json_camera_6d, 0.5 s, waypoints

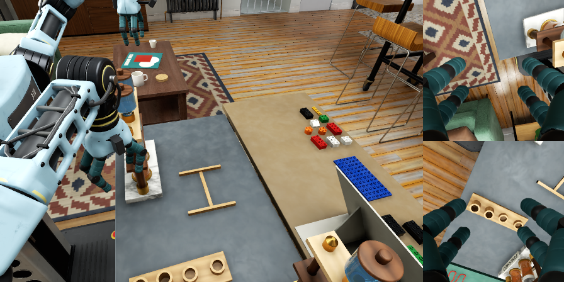R -199 66 550, -3 75 66, 71 -45 54, 58, tips 19 -37 131, 19 37 131, -19 37 131, -19 -37 131. L -271 -365 905, -2 75 66, 0 66 -75, 60, tips 19 38 131, 19 -38 131, -19 -38 131, -19 38 131. Base. Camera 731, 2 -75 -67
{"right": {"position": [-0.199, 0.066, 0.550], "rotation": [-0.705, -0.486, 0.517, 0.709, -0.454, 0.540], "gripper": 0.058, "thumb": [0.019, -0.037, 0.131], "index": [0.019, 0.037, 0.131], "middle": [-0.019, 0.037, 0.131], "ring": [-0.019, -0.037, 0.131]}, "left": {"position": [-0.271, -0.365, 0.905], "rotation": [1.000, 0.019, 0.012, -0.004, 0.662, -0.749], "gripper": 0.060, "thumb": [0.019, 0.038, 0.131], "index": [0.019, -0.038, 0.131], "middle": [-0.019, -0.038, 0.131], "ring": [-0.019, 0.038, 0.131]}, "base": [0.000, 0.000, 0.000]}

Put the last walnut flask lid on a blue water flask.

{"right": {"position": [-0.199, 0.066, 0.550], "rotation": [-0.705, -0.486, 0.517, 0.709, -0.454, 0.539], "gripper": 0.058, "thumb": [0.019, -0.038, 0.131], "index": [0.019, 0.037, 0.131], "middle": [-0.019, 0.038, 0.131], "ring": [-0.019, -0.037, 0.131]}, "left": {"position": [-0.272, -0.350, 0.927], "rotation": [1.000, 0.021, 0.012, -0.005, 0.665, -0.747], "gripper": 0.060, "thumb": [0.019, 0.038, 0.130], "index": [0.019, -0.038, 0.131], "middle": [-0.019, -0.038, 0.131], "ring": [-0.019, 0.038, 0.131]}, "base": [0.000, 0.000, 0.000]}
